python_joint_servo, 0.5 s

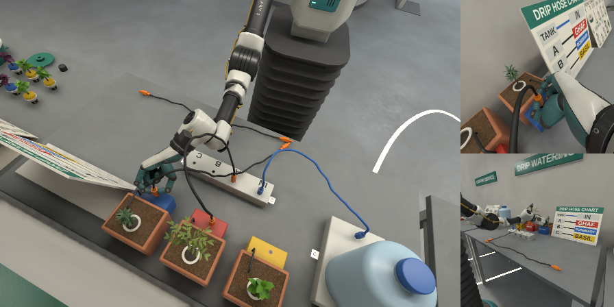R joints 40 3 49 -39 -40 113, 727 -323 97, 74 17 -65, 23 -97 0, 4, tips 17 33 106, 19 59 108, 7 45 63, -10 43 56, -22 42 51. Torso joints 365. Base. Camera 917 -115 681, -55 -7 -83, -25 96 9
arm.servo_j([0.699, 0.048, 0.858, -0.686, -0.705, 1.973])
arm.gripper.move(0.004)
arm.move_thumb(0.017, 0.033, 0.106)
arm.move_index(0.019, 0.059, 0.108)
arm.move_middle(0.007, 0.045, 0.063)
arm.move_ring(-0.010, 0.043, 0.056)
arm.move_little(-0.022, 0.042, 0.051)
torso.move(0.365)
base.move(0.000, 0.000, 0.000)

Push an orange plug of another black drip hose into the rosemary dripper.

arm.servo_j([0.704, 0.046, 0.797, -0.742, -0.672, 2.022])
arm.gripper.move(0.000)
arm.move_thumb(0.018, 0.040, 0.103)
arm.move_index(0.020, 0.051, 0.103)
arm.move_ring(-0.011, 0.043, 0.056)
arm.move_little(-0.021, 0.041, 0.051)
